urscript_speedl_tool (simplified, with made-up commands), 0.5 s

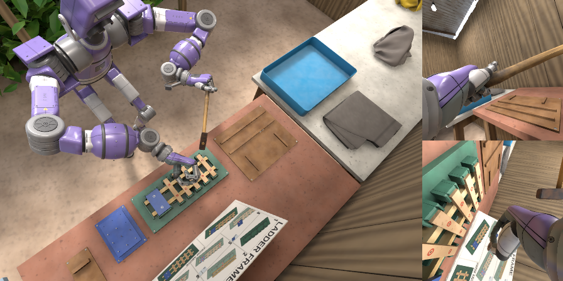R -7 857 218, 28 41 -87, 95 0 30, 0, tips 17 39 106, 19 51 108, 7 44 69, -10 41 62. L 82 857 605, 66 58 -47, -70 70 -12, 0, tips 63 -97 78, 22 -38 61, 5 -41 52, -12 -41 47. Base. Camera 1770, 7 90 42, 100 -8 0

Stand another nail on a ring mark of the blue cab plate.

right: speedl(in_tool([0.000, 0.000, 0.000, 0.00, 0.00, 0.00]), a=5)
right: rq_move(255)
right: set_thumb([0.000, 0.000, 0.000])
right: set_index([0.000, 0.000, 0.000])
right: set_middle([0.000, 0.000, 0.000])
right: set_ring([0.000, 0.000, 0.000])
left: speedl(in_tool([0.067, -0.089, -0.068, 0.07, 0.27, -0.29]), a=5)
left: rq_move(255)
left: set_thumb([0.000, 0.000, 0.000])
left: set_index([0.000, 0.000, 0.000])
left: set_middle([0.000, 0.000, 0.000])
left: set_ring([0.000, 0.000, 0.000])
set_base([0.000, 0.000, 0.000])
